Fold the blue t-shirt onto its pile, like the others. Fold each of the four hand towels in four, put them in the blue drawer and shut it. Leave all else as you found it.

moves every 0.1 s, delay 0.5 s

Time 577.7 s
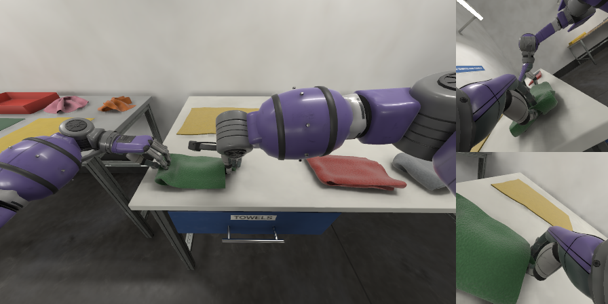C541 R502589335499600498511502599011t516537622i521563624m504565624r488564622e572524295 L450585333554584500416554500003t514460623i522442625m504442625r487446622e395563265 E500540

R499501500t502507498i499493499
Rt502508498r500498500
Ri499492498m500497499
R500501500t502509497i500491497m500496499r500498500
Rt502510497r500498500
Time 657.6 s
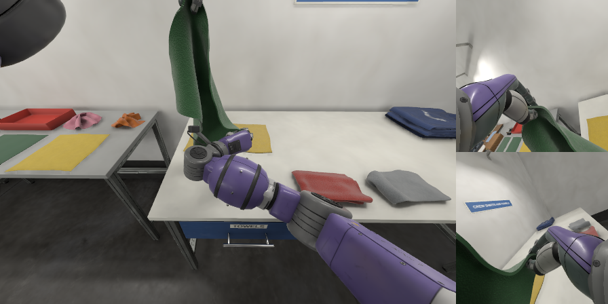C541 R513574365509536593596473501000t517543623i521556625m504554624r488551622e550578287 L480492369466585540536551422001t513461624i521446626m504444625r488452620e446494291 E500540

R517482499495491490500 L486505497501507499500
R517480499494491489500 L487505497501508499500
R517481499494491489500 L487506498501508498500
R517479499494491490500 L486507498501508498500
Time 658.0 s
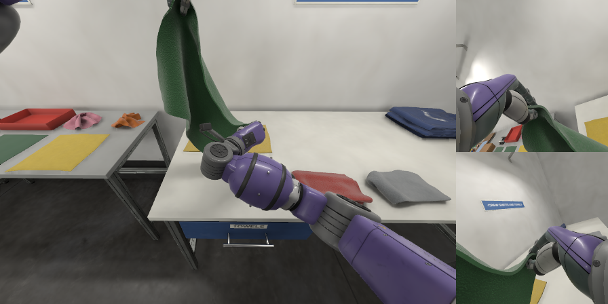C541 R520568365503542591591461516000t517543623i521556625m504554624r488551622e562578285 L474494368472585545529552420001t514461624i521446626m504444625r488452620e434497290 E500540

R515479499494491490500 L487507497502507498500
R515477500494491489500e526479499 L488508497502507498500
R514478499494491489500e525478498 L490509498501508499500
R514477499494491490500e523478497 L490509498501508499500
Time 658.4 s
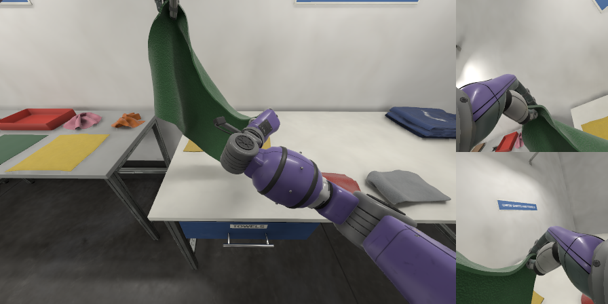C541 R528561364498550587580449531000t517543623i521556625m504554624r488551622e575573285 L469495367479584549521553418001t514461624i521446626m504444625r488452620e423501288 E500540

R512477499494491490500 L491509497501507498500
R511477500494491490500 L491510497501507498500
R510477500495491490500 L492511498501507499500
R510476499495491490500 L493510498502507499500
